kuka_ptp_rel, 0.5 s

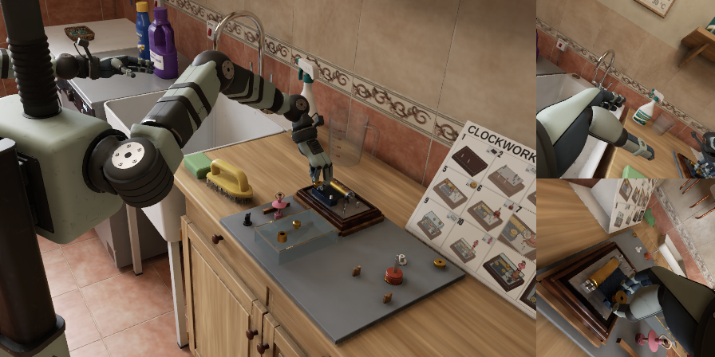R joints 116 -8 -16 68 34 -60 84, 553 -359 74, 0 0 -100, -42 -91 0, 18, tips 14 24 104, 21 54 106, 5 55 105, -9 36 47. L joints 142 74 28 116 -9 -7 1, 534 202 271, 19 -97 -15, -98 -19 0, 81, tips 13 10 103, 18 -89 104, 3 -89 105, -11 -90 102. Torso joints 737. Base. Camera -514 -808 761, 75 42 -51, 51 -86 3

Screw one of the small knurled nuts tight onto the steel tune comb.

R: PTP_REL {A1 -5.37, A2 0.81, A3 -3.15, A4 -10.07, A5 2.83, A6 -11.83, A7 4.42}
R: GRIP(3.0)
R: SET_thumb({thumb_x -0.9, thumb_y -1.1, thumb_z 0.3})
L: PTP_REL {A1 -0.07, A2 -0.05, A3 0.01, A4 -0.06, A5 -0.06, A6 -0.02, A7 0.02}
